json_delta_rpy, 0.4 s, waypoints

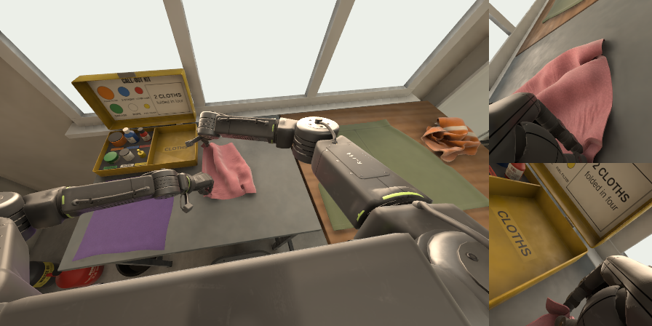R 586 82 74, 0 0 -100, 94 34 0, 0, tips 13 32 103, 14 46 104, 5 38 54, -9 35 49, -18 34 44. L 397 89 13, 0 0 -100, -57 82 0, 0, tips 13 -32 105, 15 -44 106, 5 -36 59, -8 -34 52, -17 -33 47. Base. Head -9 56. Camera 123 -9 596, 55 -8 -83, -15 -99 0

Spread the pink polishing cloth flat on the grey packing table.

{"right": {"position": {"x": -0.3, "y": -2.0, "z": 4.0}, "thumb": {"thumb_x": 0.4, "thumb_y": 2.5, "thumb_z": -0.8}, "index": {"index_x": 0.3, "index_y": -2.3, "index_z": -0.8}, "middle": {"middle_x": 0.0, "middle_y": 0.1, "middle_z": 0.0}, "ring": {"ring_x": -0.4, "ring_y": 0.3, "ring_z": 0.4}, "little": {"little_x": 0.5, "little_y": -0.5, "little_z": -0.1}}, "left": {"position": {"x": -0.3, "y": -2.0, "z": 4.0}, "rotation": {"roll": -0.3, "pitch": -0.4, "yaw": 0.2}, "thumb": {"thumb_x": 0.8, "thumb_y": -9.7, "thumb_z": -2.8}, "index": {"index_x": 1.2, "index_y": 9.2, "index_z": -3.0}, "middle": {"middle_x": 0.0, "middle_y": 0.0, "middle_z": -4.1}, "ring": {"ring_x": 0.1, "ring_y": -0.4, "ring_z": -3.2}, "little": {"little_x": -0.3, "little_y": -1.1, "little_z": -2.7}}, "base": {"forward": -0.1, "left": -0.4, "turn_left": 0.0}}
